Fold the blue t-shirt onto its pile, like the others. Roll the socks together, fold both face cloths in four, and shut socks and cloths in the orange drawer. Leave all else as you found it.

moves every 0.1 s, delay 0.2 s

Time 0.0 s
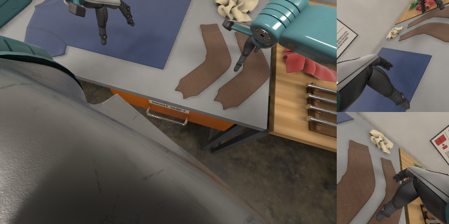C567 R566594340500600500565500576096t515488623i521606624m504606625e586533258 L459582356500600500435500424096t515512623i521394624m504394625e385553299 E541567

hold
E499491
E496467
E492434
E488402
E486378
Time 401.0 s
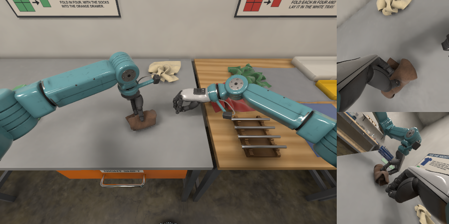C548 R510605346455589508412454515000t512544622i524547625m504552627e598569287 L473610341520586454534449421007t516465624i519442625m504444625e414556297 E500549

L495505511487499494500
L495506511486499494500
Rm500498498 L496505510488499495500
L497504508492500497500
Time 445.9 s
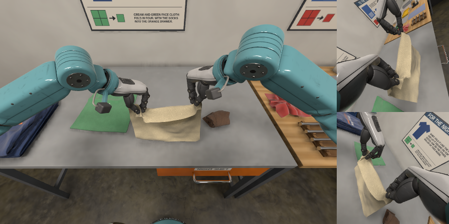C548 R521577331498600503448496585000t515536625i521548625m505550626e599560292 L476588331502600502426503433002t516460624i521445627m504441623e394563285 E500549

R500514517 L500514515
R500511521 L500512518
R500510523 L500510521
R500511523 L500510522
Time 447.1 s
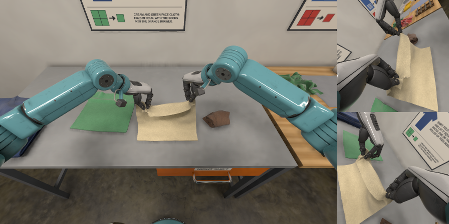C548 R521597355498600503448497585000t515536625i521548625m505550626e592567293 L476607353502600502426503433002t516460624i521445627m504441623e405569289 E500549

R500517517 L500517517
R500517517 L500517517
R500517516 L500517517
R500513513 L500514514
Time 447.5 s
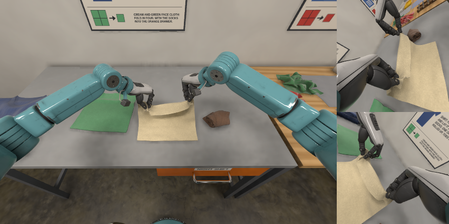C548 R521604363498600503448497585000t515536625i521548625m505550626e588569294 L476614361502600502426503433002t516460624i521445627m504441623e410571291 E500549

R500509509 L500509509
R501504505 L500504504
L500501501
R500500500
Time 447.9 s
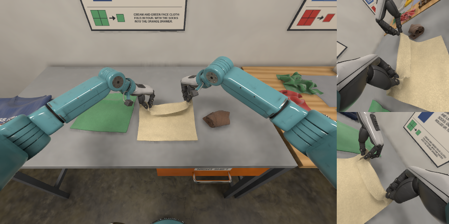C548 R521609368498600503448497585000t515536625i521548625m505550626e585570294 L476620366502600502426503433002t516460624i521445627m504441623e414572292 E500549

hold
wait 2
R500503496 L500503499
R500506492499501500500 L500506498
R500510487e507503495 L500508496
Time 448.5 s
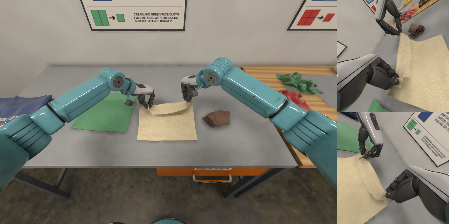C548 R521609368498600503448496585000t515536625i521548625m505550626e585570294 L476620366502600502426503433002t516460624i521445627m504441623e414572292 E500549

R500513484499500499500 L501509494499500501500
R501514483 L501509493
R501514483499500500500 L500509492
R501514482499500500500 L499508491
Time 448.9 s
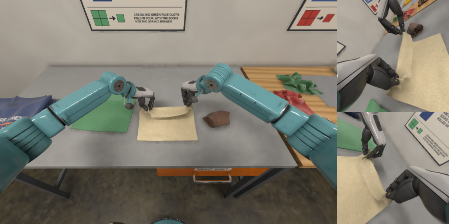C548 R521614362499600502448498586000t515536625i521548625m505550626e588573292 L476624364501600501426502433002t516460624i521445627m504441623e414574291 E500549

R500513482 L500507489499500501500
R500514482499500499500 L499506489e493501497
R500514483 L499507488
R500513483499500500500 L500507488
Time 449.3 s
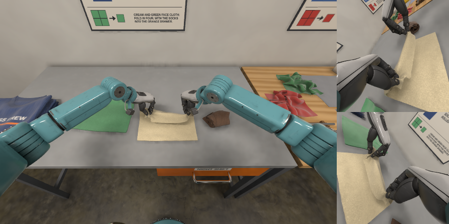C548 R521620355499600501448498586000t515536625i521548625m505550626e591576288 L476627360501600501426501433002t516460624i521445627m504441623e411575289 E500549

R501513483499500500500 L500506488499500500500
R501513482 L500506488
R501513481 L500507488
R501513484 L499507489
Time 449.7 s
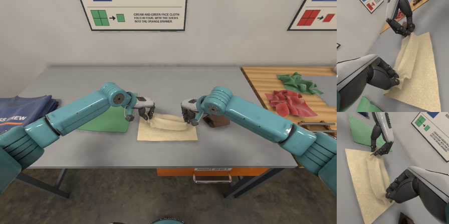C548 R521624348500600500448500586000t515536625i521548625m505550626e593579285 L476629355500600500426500433002t516460624i521445627m504441623e409576287 E500549

R500513488 L500507491
R500513493 L500507495
R500512498 L500508499
R500511501 L500508501
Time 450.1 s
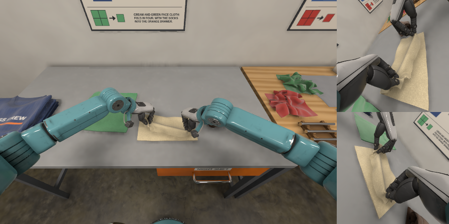C548 R521631341500600500448500586000t515536625i521548625m505550626e595583280 L476632351500600500426500433002t516460624i521445627m504441623e407579284 E500549

R500510501 L500508501
R500508502 L500506502
R500506502 L500504502
hold
